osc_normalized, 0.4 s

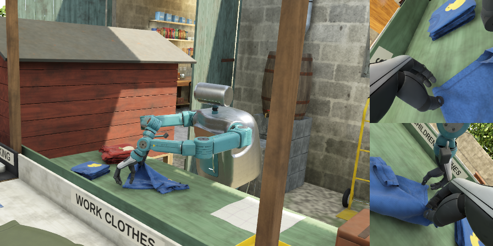R 577 0 92, 4 2 -100, 87 49 5, 0, tips 15 43 122, 19 57 125, 4 54 124. L 701 88 33, -6 3 -100, -88 46 7, 34, tips 15 -22 124, 21 -71 126, 4 -71 125. Base. Camera 1362 1745 718, -50 -84 -20, -87 50 6

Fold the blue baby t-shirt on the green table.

[0.000, 0.000, 0.000, 0.000, 0.000, 0.000, 1.00, 0.000, 0.000, 0.000, 0.000, 0.000, 0.000, 0.000, 0.000, 0.000, 0.000, 0.000, -0.081, 0.000, 0.000, 0.000, 0.29, 0.000, 0.000, 0.000, 0.000, 0.000, 0.000, 0.000, 0.000, 0.000, 0.000, 0.000, 0.000]
